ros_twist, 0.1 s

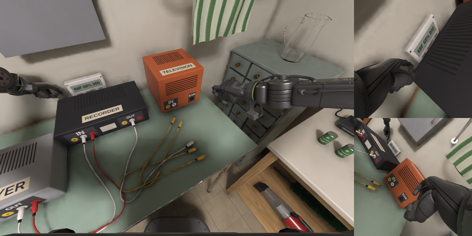R 521 -160 172, 36 20 -91, 59 70 39, 13, tips 15 21 91, 14 58 91, 5 37 62, -8 34 55, -18 33 50. L 557 522 124, -3 -2 -100, -100 -8 4, 0, tips 28 -66 79, 24 -92 102, 5 -34 53, -8 -32 49, -18 -31 46. Base. Head 0 50. Camera 129 0 529, 64 0 -77, 0 -100 0

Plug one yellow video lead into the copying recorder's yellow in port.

right_twist: {linear: {x: 0.000, y: 0.000, z: 0.000}, angular: {x: 0.00, y: 0.00, z: 0.00}}
right_gripper: {position: 0.013}
right_thumb: {thumb_x: 0.000, thumb_y: 0.000, thumb_z: 0.000}
right_index: {index_x: 0.000, index_y: 0.000, index_z: 0.000}
right_middle: {middle_x: 0.000, middle_y: 0.000, middle_z: 0.000}
right_ring: {ring_x: 0.000, ring_y: 0.000, ring_z: 0.000}
right_little: {little_x: 0.000, little_y: 0.000, little_z: 0.000}
left_twist: {linear: {x: 0.000, y: 0.000, z: 0.000}, angular: {x: 0.00, y: 0.00, z: 0.00}}
left_gripper: {position: 0.000}
left_thumb: {thumb_x: 0.000, thumb_y: 0.000, thumb_z: 0.000}
left_index: {index_x: 0.000, index_y: 0.000, index_z: 0.000}
left_middle: {middle_x: 0.000, middle_y: 0.000, middle_z: 0.000}
left_ring: {ring_x: 0.000, ring_y: 0.000, ring_z: 0.000}
left_little: {little_x: 0.000, little_y: 0.000, little_z: 0.000}
cmd_vel: {linear: {x: 0.000, y: 0.000}, angular: {z: 0.00}}
head: {pan: 0.00, tilt: 0.00}
